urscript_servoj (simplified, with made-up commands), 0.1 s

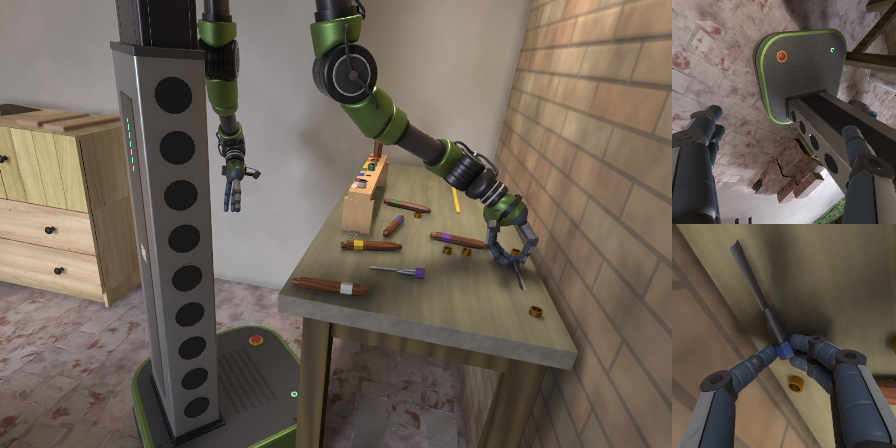R joints 18 6 58 -77 -38 -74, 517 -461 782, 27 -28 -92, -34 86 -37, 12, tips 0 -16 145, 12 15 146, -12 13 145. L joints 61 -3 49 11 -106 17, 139 286 689, -20 -33 -92, -16 -92 36, 126, tips 0 75 145, 12 -74 147, -12 -74 147. Torso joints 771. Base. Camera -302 -886 1181, 54 74 -39, 82 -56 8
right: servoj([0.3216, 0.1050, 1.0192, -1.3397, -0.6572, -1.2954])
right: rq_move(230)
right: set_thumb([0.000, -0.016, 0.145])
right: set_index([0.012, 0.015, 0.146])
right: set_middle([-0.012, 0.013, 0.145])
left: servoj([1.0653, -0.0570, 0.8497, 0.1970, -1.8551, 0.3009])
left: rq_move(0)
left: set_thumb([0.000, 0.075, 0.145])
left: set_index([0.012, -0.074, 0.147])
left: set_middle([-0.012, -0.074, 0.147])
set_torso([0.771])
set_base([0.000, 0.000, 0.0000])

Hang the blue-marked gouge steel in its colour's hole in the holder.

right: servoj([0.3157, 0.0836, 1.0445, -1.3324, -0.6630, -1.3008])
right: rq_move(233)
left: servoj([1.0640, -0.0569, 0.8498, 0.1980, -1.8550, 0.3021])
set_base([0.000, 0.000, -0.0001])
